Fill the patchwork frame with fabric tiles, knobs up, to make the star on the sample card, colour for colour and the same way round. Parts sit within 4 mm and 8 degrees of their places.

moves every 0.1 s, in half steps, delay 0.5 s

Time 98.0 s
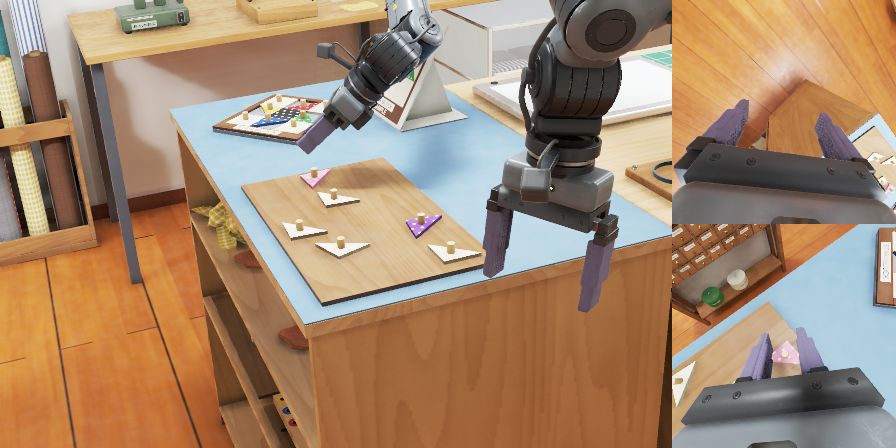C526 R478643629428568513517500599035e519555690 L542620458487599498421491561094e620526455

R527500398500494500500
R527500398500494500500
R528500400500494500500
R526500400500494500500
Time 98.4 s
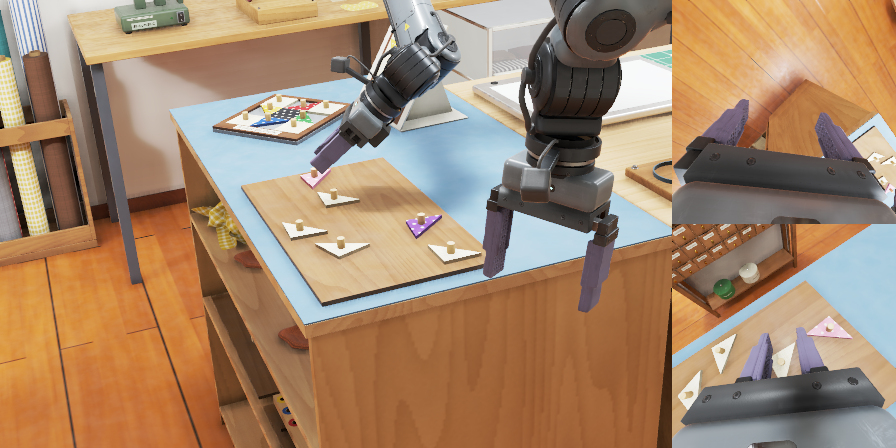C526 R484643607428568509513500599035e515561671 L542620458487599498421491561094e620526455

R525500407500494500500
R523500417
R517500437500496500500
R512500459
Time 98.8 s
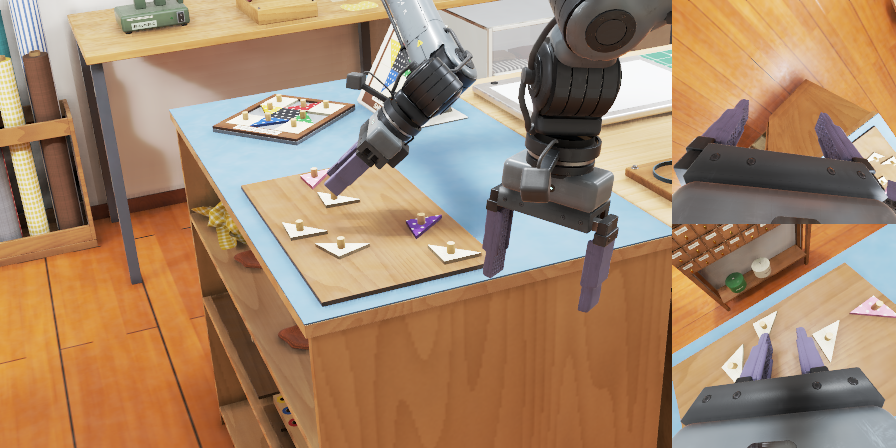C526 R489643584427568506508500600035e516565653 L542620457487599498421491561094e620526455

R506500480
R503500493
hold
hold
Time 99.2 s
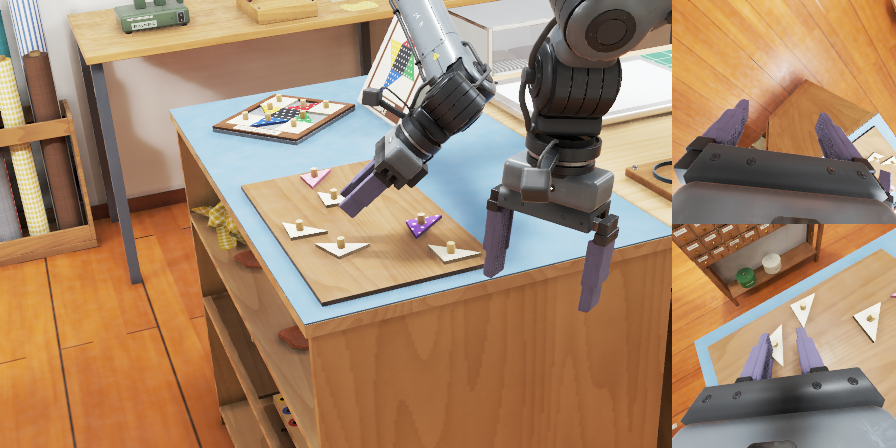C526 R494643566427568504505499600035e522568639 L542619457487599498421491561094e620526455

R492510500
R484522499
R480530500
R478534501e527518502
R480530502e525516501
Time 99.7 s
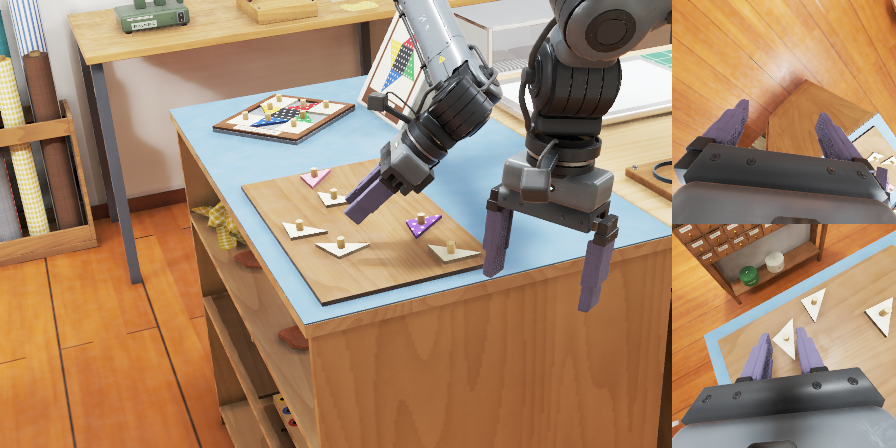C526 R495643563427568503504500600035e523569637 L542620458487599498421491561094e620526455

R486524501
R488516501
R492510500
hold
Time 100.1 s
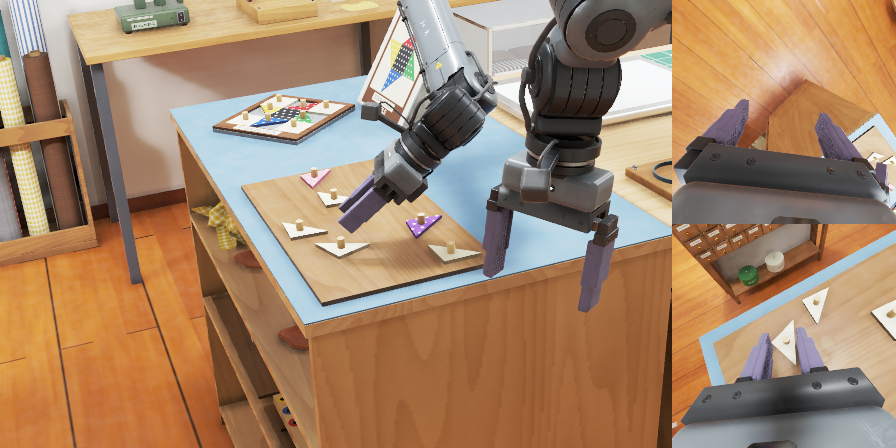C526 R491649563427568503504500600035e527572637 L542620458487599498421491561094e620526455

hold
R500500500498500498464
hold
R500500502500500500500
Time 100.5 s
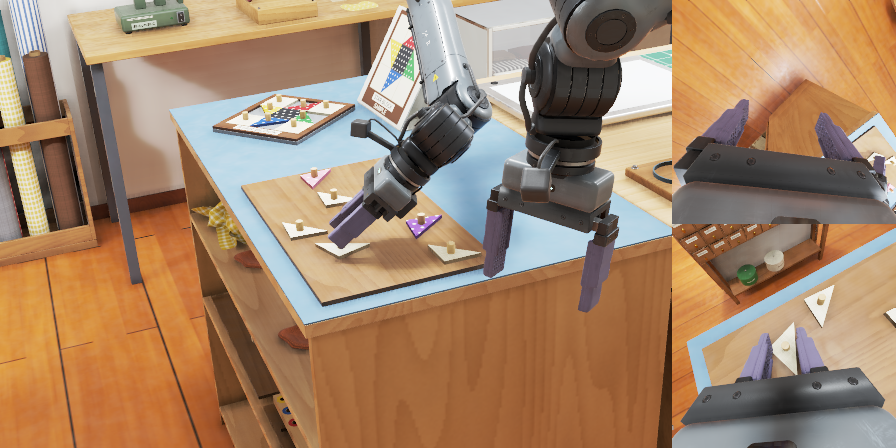C526 R488653563427568503504499600035e530573636 L542619457487599498421491561094e620526455

R500500500
hold
hold
hold
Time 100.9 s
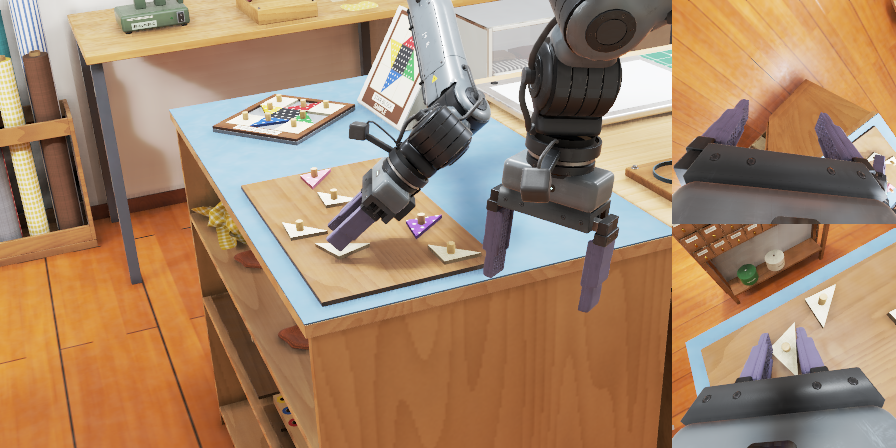C526 R488654563427568503504500600035e530573637 L542619457487599498421491561094e620526455

hold
hold
hold
R500488500
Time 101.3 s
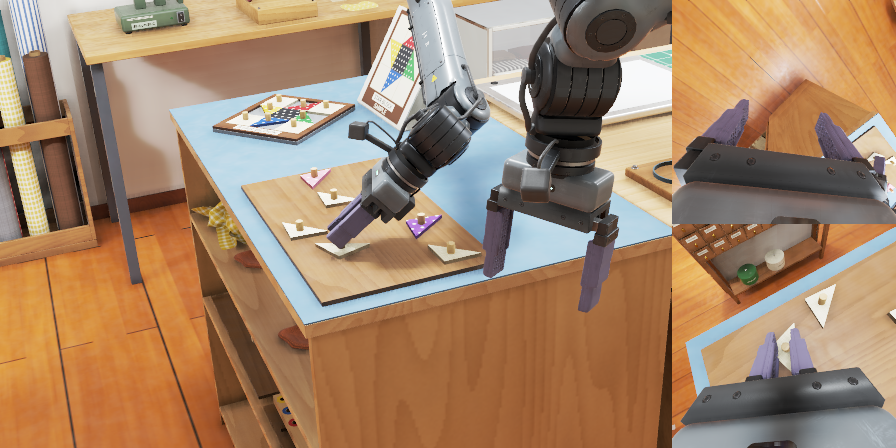C526 R488654563427568503504500600011e530573637 L542620458487599498421491561094e620526455

R499474504
R493460524502498500500
R488452548502496502500
R479462576502494502500
R475478593502494502500
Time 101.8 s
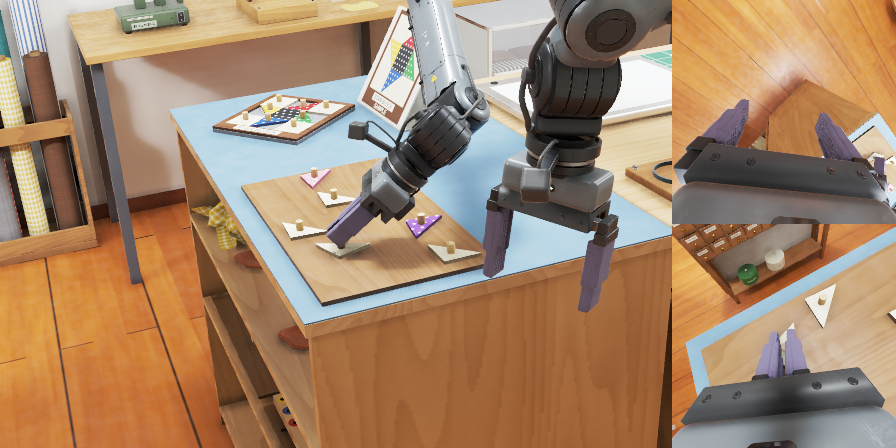C526 R488653563427568503504500600010e529573637 L542620457487599498421491561094e620526455

R474490600502494500500
R474494600502494500500
R474498600502492502500e495476593
R474500600502492502500
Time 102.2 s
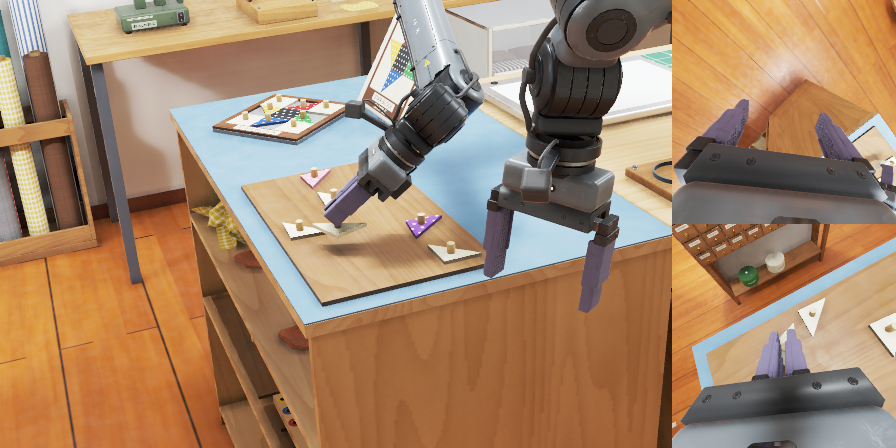C526 R486644570427568501502500600010e520568649 L542619457487599498421491561094e620526455

R477502601502494500500
R474500600502494502500
R474500600504492501500
R476502599504492499500
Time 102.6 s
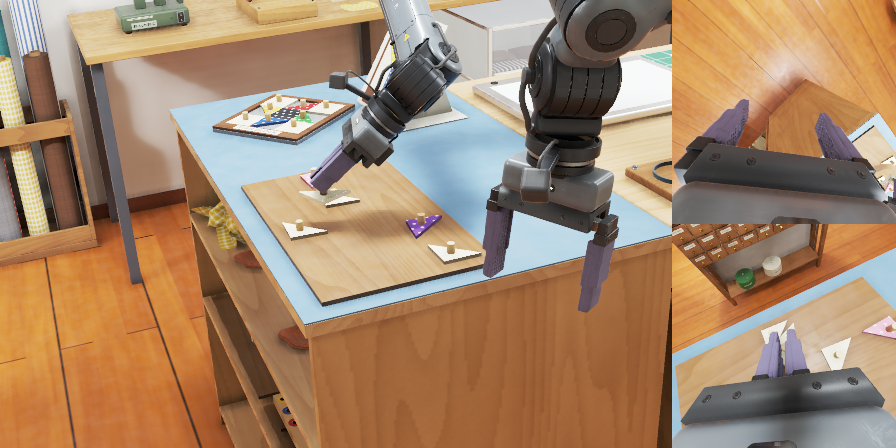C526 R481642592427568499497498600010e516562670 L542619458487599498421491561094e620526455

R476500599502494500500
R476500599502494500500
R474500600502492500500
R474500600502492500500
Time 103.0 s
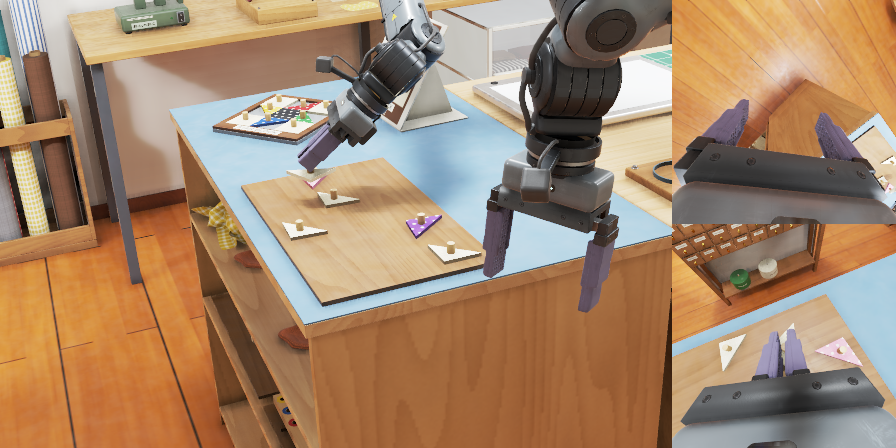C526 R475642615426567496491496600010e518554690 L542620458487599498421491561094e620526455

R474500600502492500500
R474500600502494502500
R474500600502494502500
R476500599502492500500
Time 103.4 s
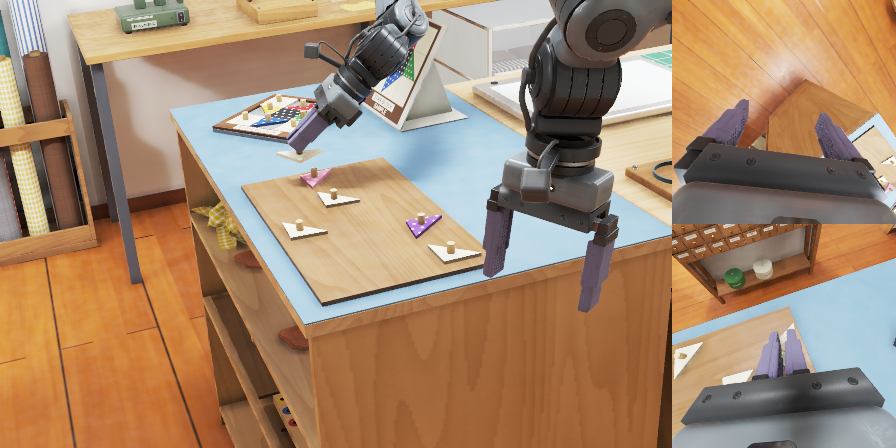C526 R470642637427568494486494599010e522544705 L542619457487599498421491561094e620526455

R475500602502492500500
R477500601504494499500e508466521
R476502599504494499500
R474502598502494500500
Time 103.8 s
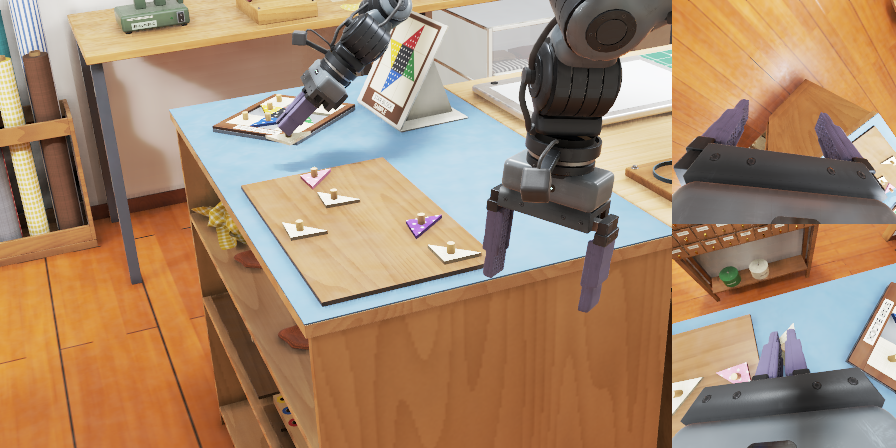C526 R464642659427568491480492598010e526534715 L542620458487599498421491561094e620526455

R478508590502494500500
R480512580502494500500
R485518554502496500500
R491522533
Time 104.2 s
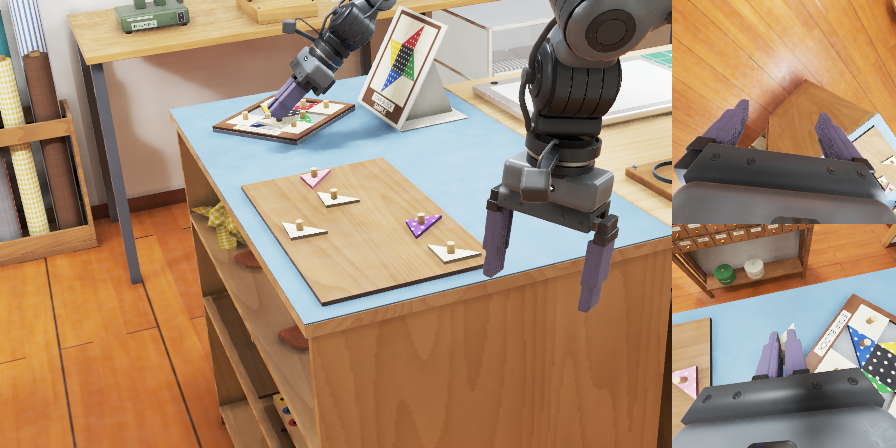C526 R459642682428568489475490596010e529527720 L542619458487599498421491561094e620526455

R497516513
R501504504
hold
hold
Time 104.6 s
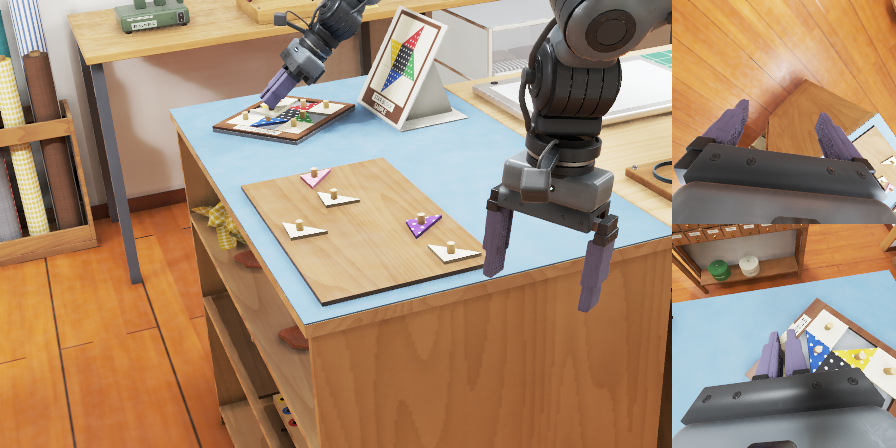C526 R454644701429569486470489595010e530527721 L542620458487599498421491561094e620526455

R500508500502500498500
R500516500503502493500
R500518500
R500516500
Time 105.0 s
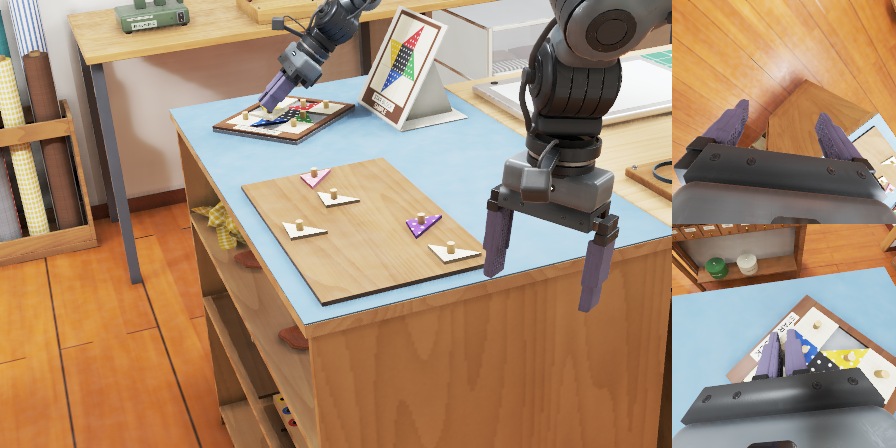C526 R454647704429569486470488595010e529528720 L542620457487599498421491561094e620526455

R502512500
R500508500
R500508498
R499508496500500498500
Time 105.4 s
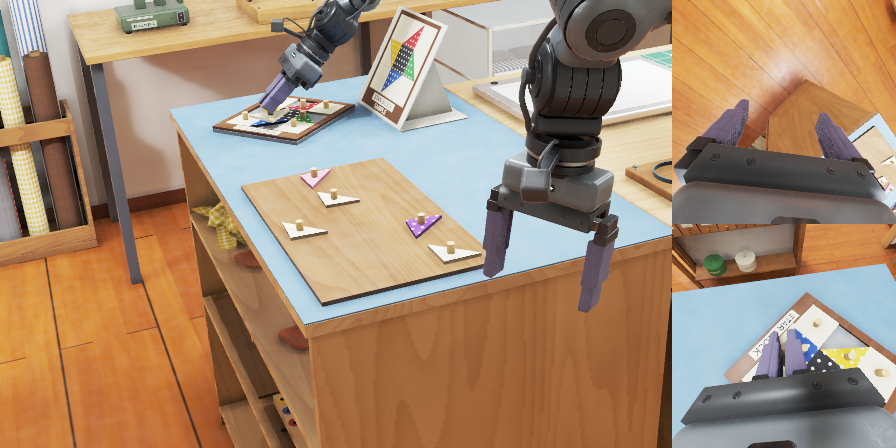C526 R454649704430571487471488595010e529530719 L542620457487599498421491561094e620526455

R500506498493500497500
R500506502485500497500
R501508504485500495500
R500508502487500497500
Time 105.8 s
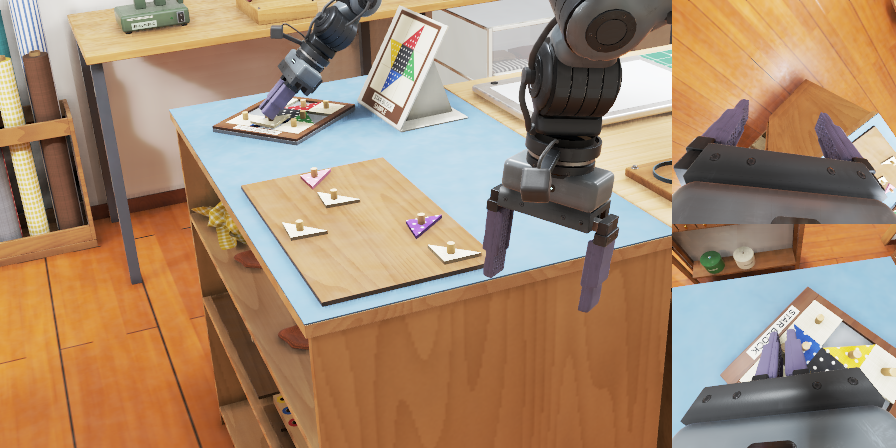C526 R454652704431571488471488595010e528532718 L542620458487599498421491561094e620526455

hold
R502502500
hold
hold
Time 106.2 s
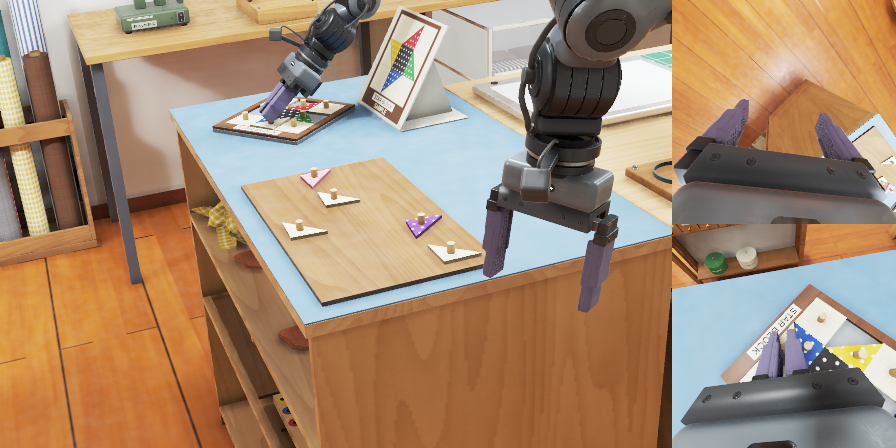C526 R454653704432571483471495596010e528533717 L542620458487599498421491561094e620526455

R500502500500500498510
R500502500500500498508
hold
hold
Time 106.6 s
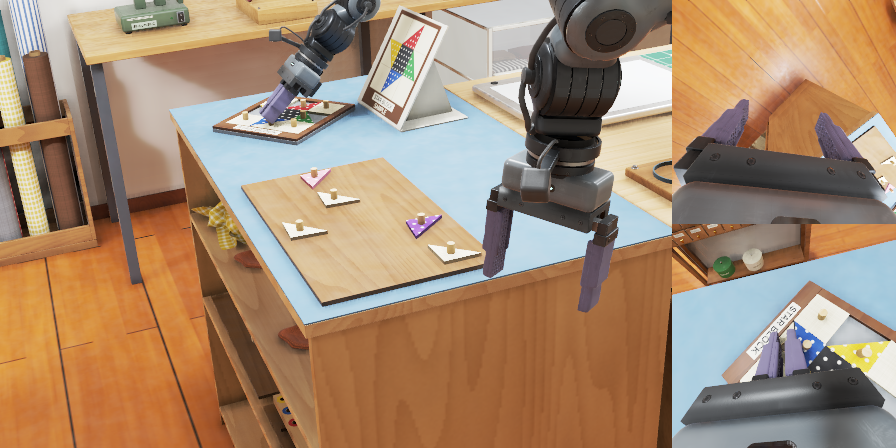C526 R454654704432571480471500596010e528534717 L542620458487599498421491561094e620526455

R500500500
hold
hold
hold
R500486500
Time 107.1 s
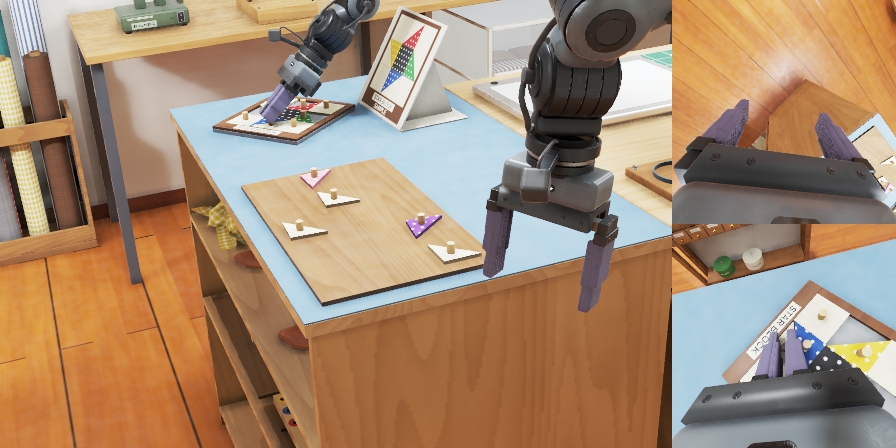C526 R454654704433571479471500596020e528534717 L542620458487599498421491561094e620526455

R501470496
R509458476500498502500
R520456451500496502518
R529468426498496500500
R534480411498494500500
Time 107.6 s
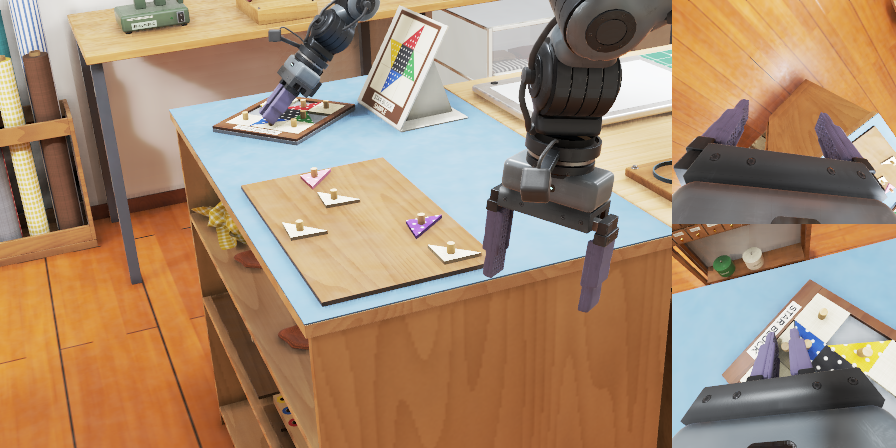C526 R454654704433571479471500596018e529533718 L542619457487599498421491561094e620526455

R539492404500494500500
R541498405500494502500e490508492
R541500403498494502500
R539500404498494500500
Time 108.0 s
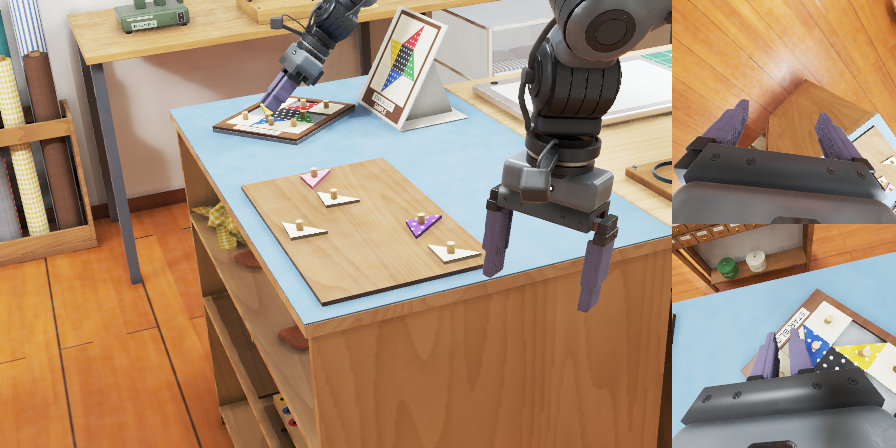C526 R457645696433571479469500595018e530525722 L542620458487599498421491561094e620526455

R539500404498494500500
R539500404500494502500
R539502404500494502500
R541502403498494500500
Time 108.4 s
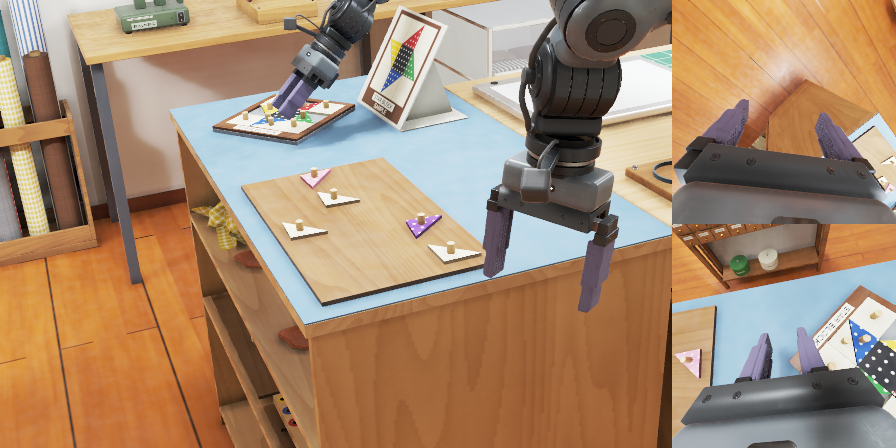C526 R466643675433570475465499594036e529527721 L542620458487599498421491561094e620527454

R541500405498496500500e484538465
R539500406498496502500
R539500404500494502500
R539502406500494500500
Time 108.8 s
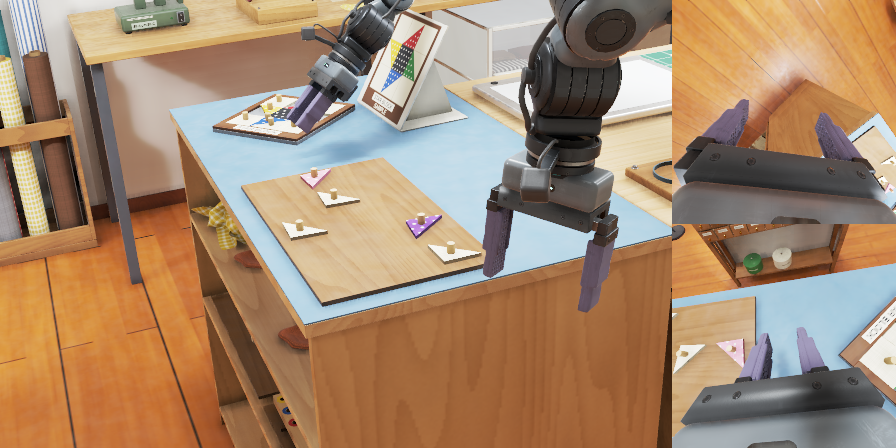C526 R474643654434570472461499592036e527534716 L542620458487599498421491561094e620526454

R535500413498494500500
R533500423
R524500442500498502500
R516500458500498502500
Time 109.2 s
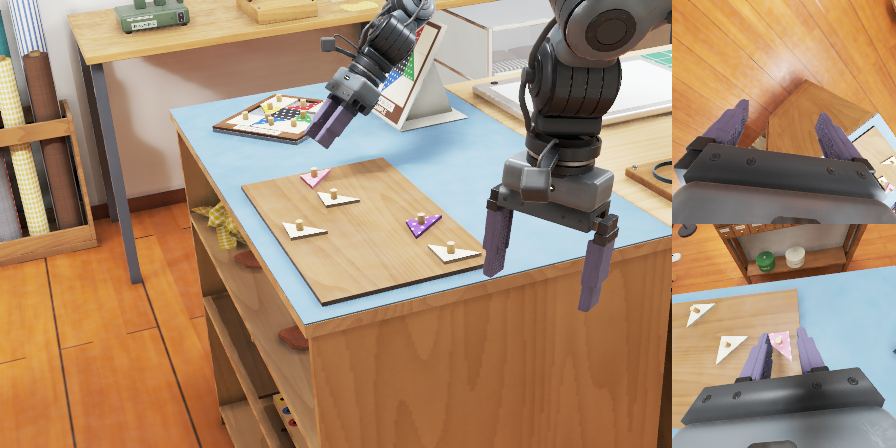C526 R483643632434569469458500591036e524543708 L542619457487599498421491561094e620526455

R508500480500498500500
R503500495
hold
hold
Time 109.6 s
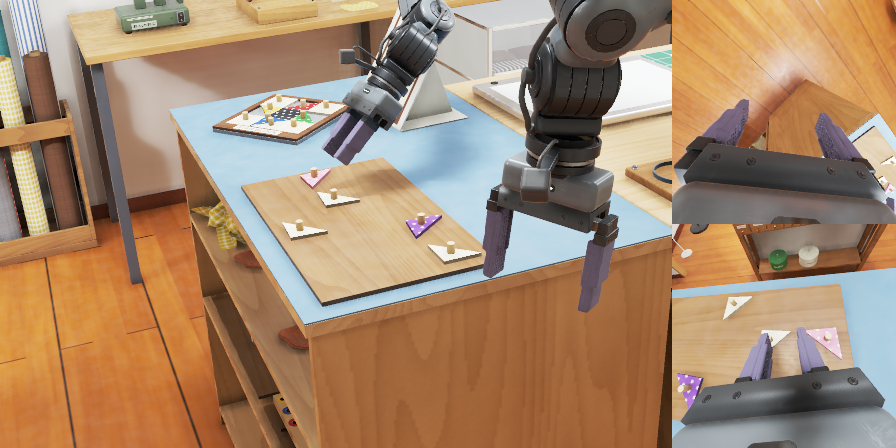C526 R491643614435568467454500589036e523552699 L542620457487599498421491561094e620526455

R493510497e492502491
R486522493
R481530490
R481534490
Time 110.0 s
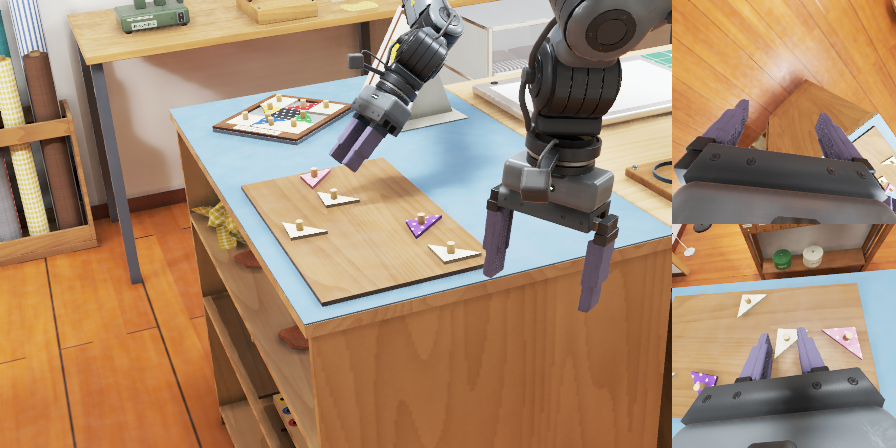C526 R492643610435568466453500589036e523553697 L542620458487599498421491561094e620526455

R483530489
R484524493
R491518496
R495510497
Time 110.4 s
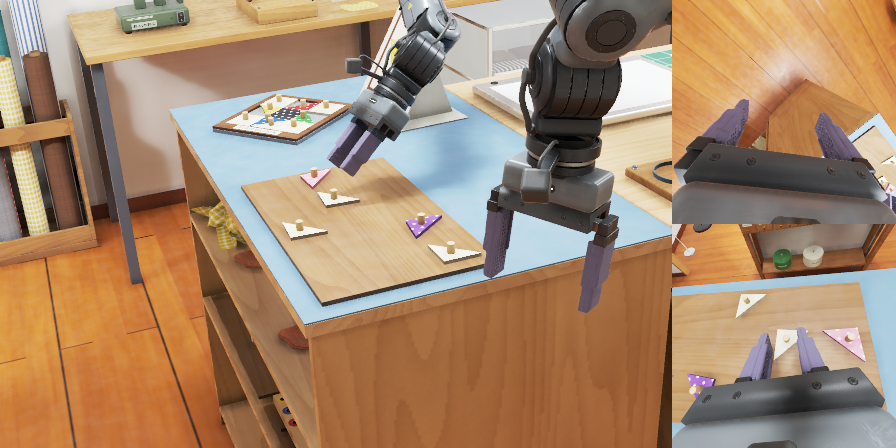C526 R490647609435568466453500589036e522555694 L542620458487599498421491561094e620526455

R498504498
hold
hold
R500500500500500500464
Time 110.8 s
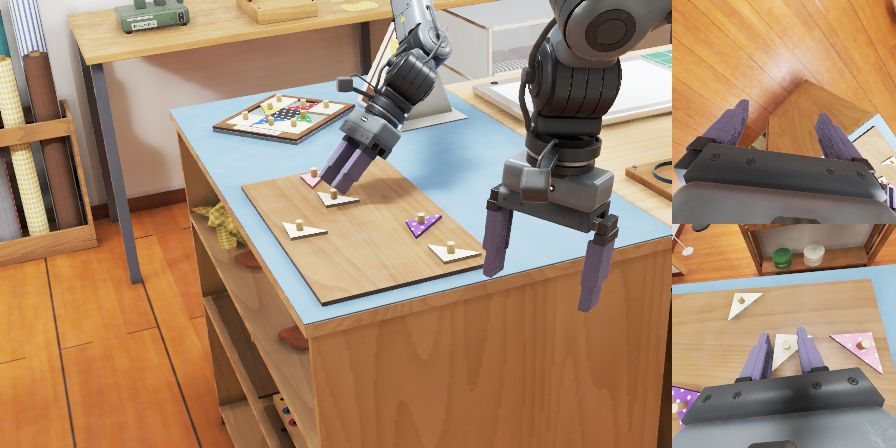C526 R486653607435568466453500589036e522557691 L542619457487599498421491561094e620526455

hold
hold
hold
hold
hold
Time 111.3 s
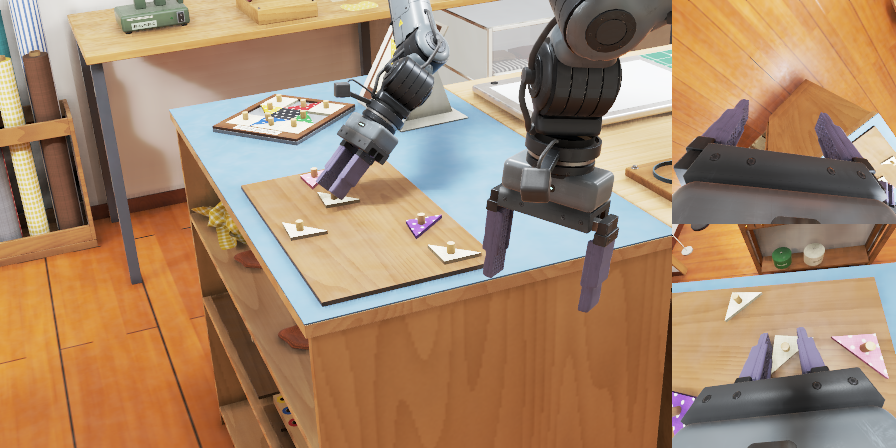C526 R486654607435568466453500589036e522558691 L542620458487599498421491561094e620526455

hold
hold
R500488500
R498474502
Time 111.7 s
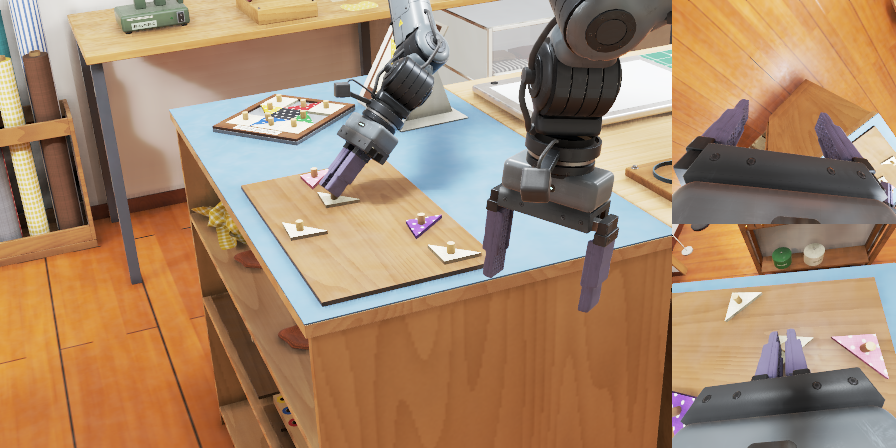C526 R486654607435568466453500589010e522558691 L542620458487599498421491561094e620526455

R490460521500504500500
R483454545500508498500
R476462571500512498500
R469476586500516498500
R469488593502518498500
R467494593502520498500
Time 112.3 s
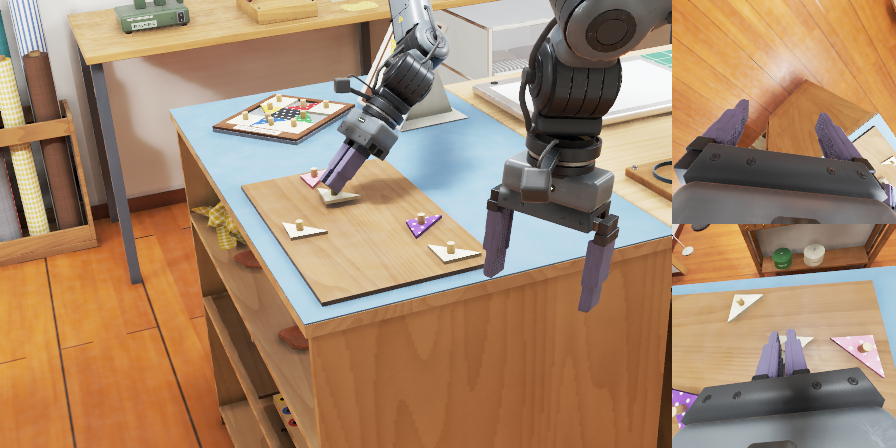C526 R486650607435568466454500589010e521555694 L542619457487599498421491561094e620526455

R467498595502520498500e508462535
R467502595502518498500e507462531
R465500595502518498500e509464531
R467500595502518498500
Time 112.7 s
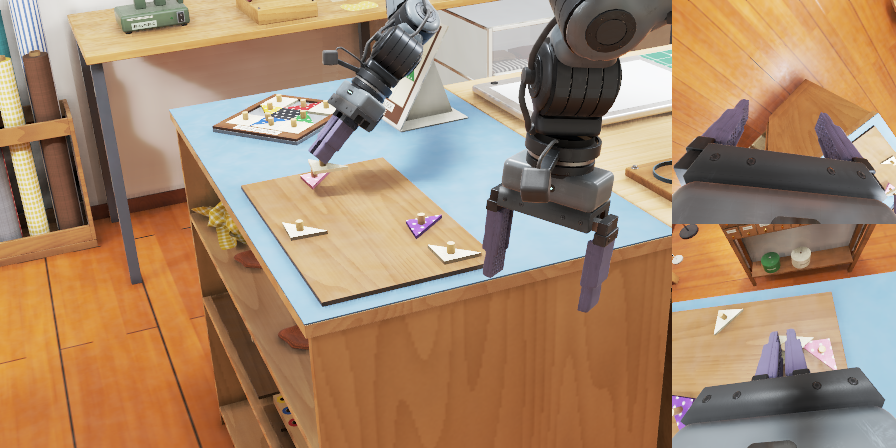C526 R480643624433569473463501593010e523545705 L542620458487599498421491561094e620526455

R467500593502518498500
R467500595502520498500
R467500595502518498500
R467500595503518497500
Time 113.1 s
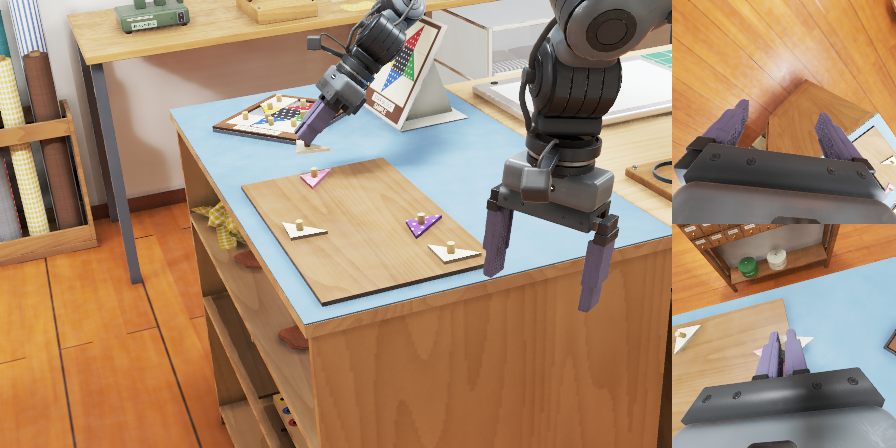C526 R473642645431571484477500597010e525537713 L542619457487599498421491561094e620526455

R469500595503518497500
R469500595502518498500
R469502596502520498500
R467500595503520497500
